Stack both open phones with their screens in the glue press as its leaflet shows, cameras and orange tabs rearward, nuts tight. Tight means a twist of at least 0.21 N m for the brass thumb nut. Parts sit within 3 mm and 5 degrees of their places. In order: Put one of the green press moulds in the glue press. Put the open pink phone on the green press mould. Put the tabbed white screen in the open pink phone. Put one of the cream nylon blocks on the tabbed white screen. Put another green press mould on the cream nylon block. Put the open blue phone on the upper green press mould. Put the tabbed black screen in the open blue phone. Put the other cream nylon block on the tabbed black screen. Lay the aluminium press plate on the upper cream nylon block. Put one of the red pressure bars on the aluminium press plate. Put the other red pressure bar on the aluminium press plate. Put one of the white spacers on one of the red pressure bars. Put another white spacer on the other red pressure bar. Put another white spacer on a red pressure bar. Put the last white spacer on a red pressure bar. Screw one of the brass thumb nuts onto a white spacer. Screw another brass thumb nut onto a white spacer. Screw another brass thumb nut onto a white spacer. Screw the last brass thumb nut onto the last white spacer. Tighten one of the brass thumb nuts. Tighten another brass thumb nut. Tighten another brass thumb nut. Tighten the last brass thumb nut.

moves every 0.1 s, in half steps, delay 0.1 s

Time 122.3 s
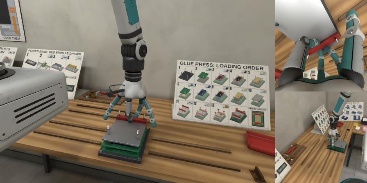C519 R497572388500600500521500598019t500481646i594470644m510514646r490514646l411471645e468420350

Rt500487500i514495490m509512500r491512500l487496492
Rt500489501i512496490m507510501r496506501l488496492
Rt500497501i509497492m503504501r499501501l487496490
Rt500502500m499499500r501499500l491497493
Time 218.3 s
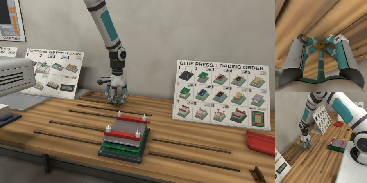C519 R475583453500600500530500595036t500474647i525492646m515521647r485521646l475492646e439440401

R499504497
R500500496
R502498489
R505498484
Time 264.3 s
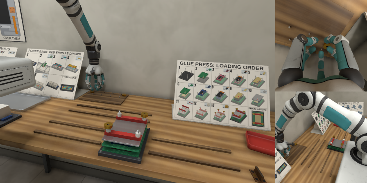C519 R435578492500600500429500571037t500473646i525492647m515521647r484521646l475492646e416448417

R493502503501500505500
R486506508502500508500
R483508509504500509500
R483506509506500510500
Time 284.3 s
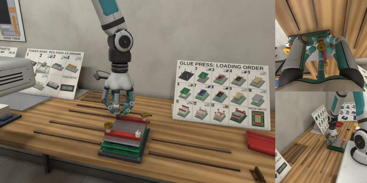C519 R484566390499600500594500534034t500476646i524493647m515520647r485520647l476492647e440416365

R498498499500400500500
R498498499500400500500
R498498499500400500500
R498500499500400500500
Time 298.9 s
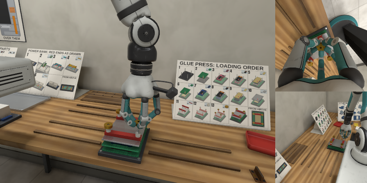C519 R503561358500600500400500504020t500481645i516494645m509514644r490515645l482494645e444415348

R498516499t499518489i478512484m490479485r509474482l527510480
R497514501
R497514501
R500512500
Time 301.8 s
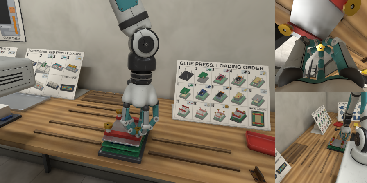C519 R503566358500600500576500435020t500481645i516495645m509514645r489515645l482494645e449418349

R497500498500602500500t499518489
R497500498500602500500t499518489
R497500498500600500500t499518489r508473482
R497500498500600500500t499518489
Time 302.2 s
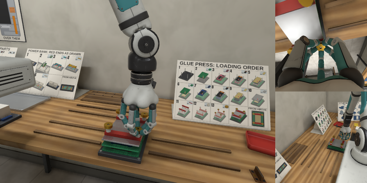C519 R503566358500600500509500400020t500481645i516494645m509514645r489515645l482494645e449418349

R497500498500600500500t499518489
R498500499500600500500t499511494i488507492m495488493r507485491l516506490
R497500501500600500500t500501499i499501499m499499499r501498499l502501499
R497500501500590500500t500499500i501500500m501500500r499500500l499500500
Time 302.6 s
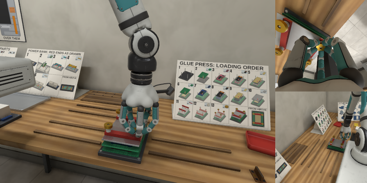C519 R503566358500600500437500422020t500481645i516494645m509514645r489515645l482494645e449418349

R498500499500552500500m500501500r499500500
R500500500500516500500t500499500i500501500r499500500
Ri501501500m500501500r499500500l500500499
Rt500498500i502500500m501501500r498500500l499499500
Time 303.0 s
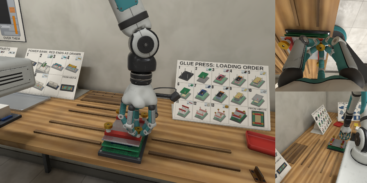C519 R503566358500600501410500456024t500479645i518493646m510516645r489518646l480494646e449418349

Ri502500499r498500499
Rt500499500r498500499l499499500
R497498501498490499500t500501500
R497498501498452499500
R498498499500414500500t500499500i502499501m502502500r500501501l499500500
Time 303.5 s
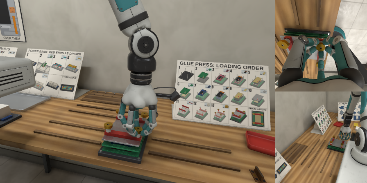C519 R503566358500600500415500448027t500478645i520493645m511517645r487518645l478493645e449418349

R500498500500398500500
R500498500500396500500i502499501r500501501
R497498501500396500500t500499501i502500501m502502501r499501501l499499501
R497498501500398500500t500498501i502500501l498499501
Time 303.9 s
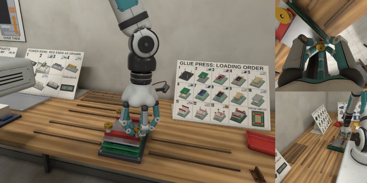C519 R503566358500600500475500403030t500477645i522493646m513519645r486519646l478493645e449418349

R498498499500400500500i502500501r499501501
R500498500500400500500
R500498500500400500500r499501500
R498498499500400500500m501501500
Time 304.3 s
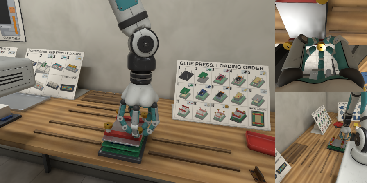C519 R503566358500600500550499414033t500475646i524493647m514520646r486520647l476492646e449418349

R498498499500400500500
R498498499500400500500
R500498500500400500500
R499500502500400500500
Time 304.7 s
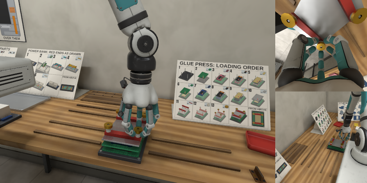C519 R503566358500600500596500473035t500475646i524493647m515521646r485521646l476492646e448417349

R497500501500400500500
R498498499500400500500
R498498499500400500500
R498498499500400500500
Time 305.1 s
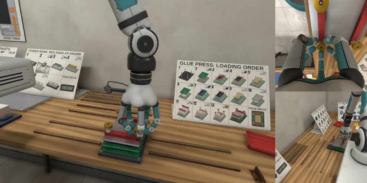C519 R503566358500600500588500548035t500475646i524493647m515521646r485521646l476492646e448418349

R497500501500400500500
R499500502500400500500
R500498500498400499500
R498498499498400499500
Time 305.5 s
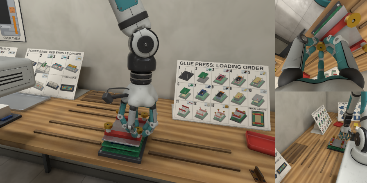C519 R503566358500600500529500596035t500475646i524493647m515521646r485521646l476492646e449418349

R497498501500400500500
R498498499500400500500
R498498499500400500500
R498500499500400500500
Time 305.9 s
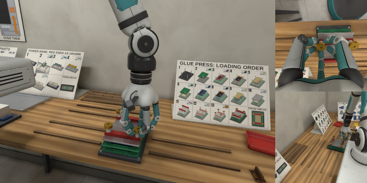C519 R503566358500600500454500589035t500475646i524493647m515521646r485521646l476492646e449418349

R500500500500400500500i499500500
R500498500500400500500t500504500i496501500m498497500r502497500l503501500
R497498501500400500500i495501500r503496500l504501500
R497498501501420498500t500504500i495502500m498497500l504501500
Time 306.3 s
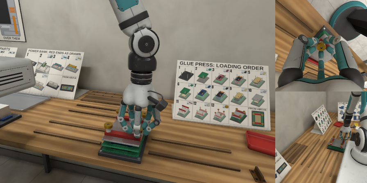C519 R503566358500600500405500531032t500477646i522493647m514520646r486520647l477493646e449418349

R498498499501460498500t500504500i496501500m498497500r503496500l505502500
R498498499500490500500t500504500m498497500r503497500
Rt500499500i499500499m498496500r501499500
Rt500505498i491503496m496494497r505493496l507502496
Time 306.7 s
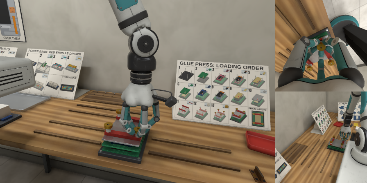C519 R503566358500600500400500504025t500480647i519494647m512517647r488516647l481494647e448418349

R498500499500520500500t500511493i483506490m491488491r510486490l516505490
R500500500500560500500t500513493i481506489m490487490r511485489l517506489
R500498500500590500500t500511494i483505490m491488491r510487491l515505491
R498498499500598500500t500511494i482505489m490487491r510486490l516506491
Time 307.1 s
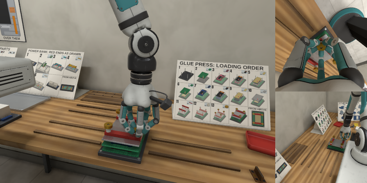C519 R503566358500600500406500534022t500482646i517495646m512516646r489515646l483494646e449418349

R498498499500600500500t500514493i479506487m488484489r511483488l519507489
R498498499500600500500t500515492i477507485m487482487r513481486l521507487
R498498499500600500500
R498498499500600500500
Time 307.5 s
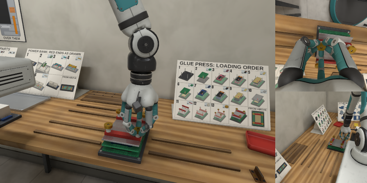C519 R503566358500600500456500590021t500482646i517495646m511516646r489515646l483494646e449418349

R500498500500600500500
R500498500500600500500
R500498500500602500500
R500498500500602500500
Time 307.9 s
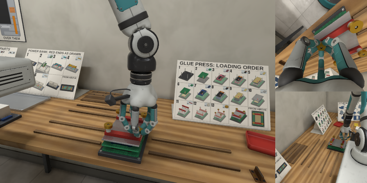C519 R503566358500600500531500595021t500482646i517495646m512516646r490515646l483494646e449418349

R500498500500600500500
R500498500500600500500
R500498500500600500500
R500498500500600500500
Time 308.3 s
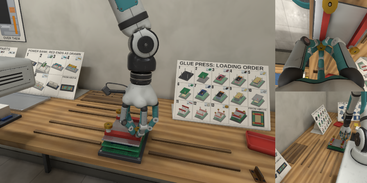C519 R503566358500600500589500546021t500482646i517495646m512516645r490515646l483494646e449418349

R500498500500600500500t500515491r512481486l520508487
R500498500500600500500
R500498500500600500500
R500498500500600500500
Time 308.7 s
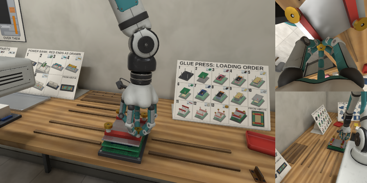C519 R503566358499600500596501471021t500482646i517495646m511516645r489515646l483494646e449418349

R500498500499600497500
R498498499498600499500
R498498499500600500500
R501498498500600500500
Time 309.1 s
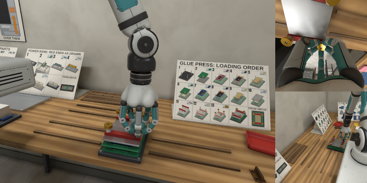C519 R503566358500600500548500412021t500482646i517495646m511516645r489515646l483494646e449418349

R498498499500600500500
R498498499501600498500
R498498499500600500500
R498498499500600500500t500513493i480505488m489485489r510484489l517508489
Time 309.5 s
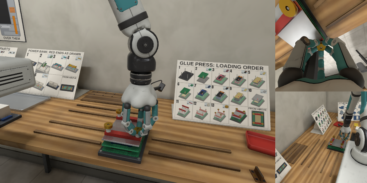C519 R503566358500600500473500404021t500482646i517495646m511516645r489515646l483494646e449418349

R498498499500600500500t500506497i491502496m495493496r504493496l508503496
R498498499500602500500t500499500i500500501m500500501r500500501l500499500
R498498499500578500500i501500500m500501500r500501500
R498500499500536500500m500501500l500500499
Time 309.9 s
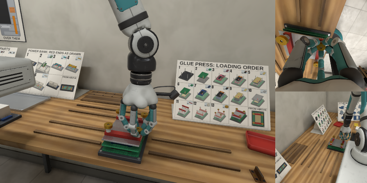C519 R503566358500600500415500448024t500480646i518494647m512517646r488516647l481493646e449418349

Rt500500499i501500499m500501499r500500499l500500499
Rt500498499i502500499m501502499r499501499l498500499
Rt500497499i503499499m502503499r498502499l497499499
Rt500497500m502502500r497502500l497499500
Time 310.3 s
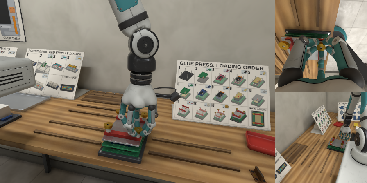C519 R503566358500600500410500456027t500478645i520494646m513518645r488517646l480493646e449418349

Ri503499500m501501500r498502500
Rt500499501i503499501m500500501r499502501l498500501
R500498500500476500500t500499501m500500501
R500498500500434500500m501501501
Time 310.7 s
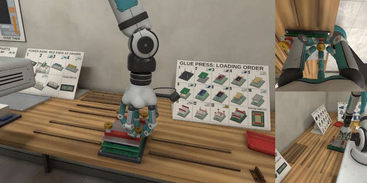C519 R503566358500600500412500453032t500476646i523493646m514520646r486520646l477492646e449418349

R497498501500406500500
R497498501500396500500r499500500
R498498499500396500500
R498498499500396500500
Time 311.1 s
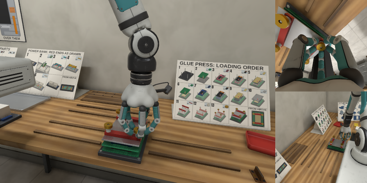C519 R503566358500600500464500407034t500475646i524493647m515520646r485520646l477492646e449418349

R498498499500396500500
R500498500500396500500
R500498500500396500500
R497500501500396500500
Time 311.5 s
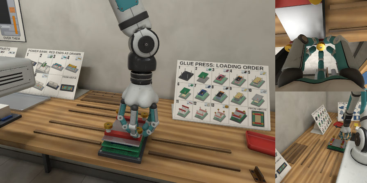C519 R503566358500600500542500409034t500475646i524493647m515520646r485520646l477492646e449418349

R497500501500398500500
R498498499500398500500
R498498499500396500500
R498498499500396500500
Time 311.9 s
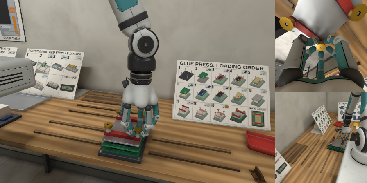C519 R503566358500600499594500466034t500475646i524493647m515520646r485520646l477492646e449418349

R500498500500396500500
R500498500500396500500
R498500499500396500500
R497500501500396500500
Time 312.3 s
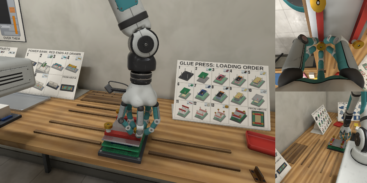C519 R503566358500600500590500545034t500475646i524493647m515520646r485520646l477492646e449418349

R497498501500396500500
R498498499500396500500
R498498499500396500500
R500498500500396500500
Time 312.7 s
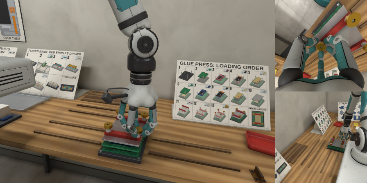C519 R503566358500600500530500595034t500475646i524493647m515520646r485520646l477492646e449418349

R500498500500396500500
R497500501500398500500
R497500501498398499500
R498498499498396499500
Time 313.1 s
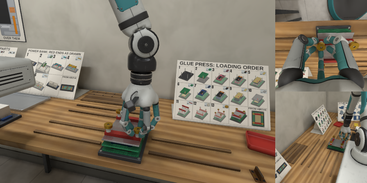C519 R503566358500600500453500588034t500475646i524493647m515520646r485520646l477492646e449418349

R498498499500396500500t500502500i498500500m499499500r501499500l501500500
R498498499500396500500t500505500i495501500m497496500r503497500l504501500
R500498500500400500500
R499498502500436500500t500505500i495502500m497496500r503496500l504501500
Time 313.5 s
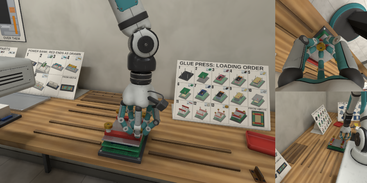C519 R503566358500600500404500528029t500478646i521493647m513519647r486519647l479493646e449418349

R497500501500478500500m497496500r503496500l504501500
Rt500503498i495502497m497496497r503496497l504502497
R498500499t500508495i487504492m493489493r507490493l511505493
R498500499500506500500t500511494i484505490m490487490r509487491l515506491
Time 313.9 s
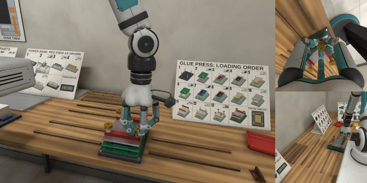C519 R503566358500600500400500509023t500481646i519494647m512516646r488516646l481493646e449418349

R498498499500540500500m491488492r509488492
R498496499500578500500
R498496499500596500500t500510494i485504491m490488491r509488491
R498498499501600498500t500512493i482505490m488486490r510485490l517506490
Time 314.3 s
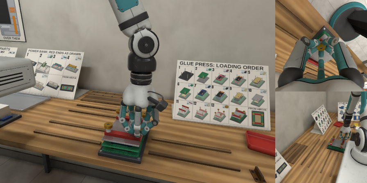C519 R503566358500600500412500547021t500482646i518494646m512515646r489516646l482494645e449418349

R497498501501600498500t500514492i479506487m486483487r512483487l520507487
R499496502500600500500
R500496500500600500500
R500496500500600500500m486484487l519508488
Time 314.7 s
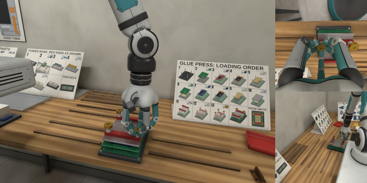C519 R503567358500600500470500595021t500482645i517494645m512515646r489515645l483493645e449418349

R500496500500600500500
R500496500500600500500
R500496500500600500500
R500496500500600500500
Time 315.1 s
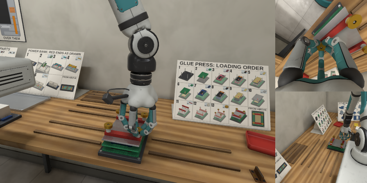C519 R503567358500600500545500589021t500482645i517494645m512515645r490515645l483494645e449418349

R500496500501602498500
R500496500501602498500
R500496500500600500500
R500496500500600500500m485485487r511483488l519507488
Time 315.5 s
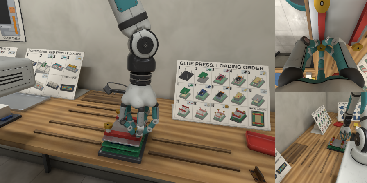C519 R503567358500600500595500532021t500482645i517494645m512515645r490515645l483494645e449418349

R500496500500600500500
R500496500500600500500
R501496498500600500500
R501496498498600499500
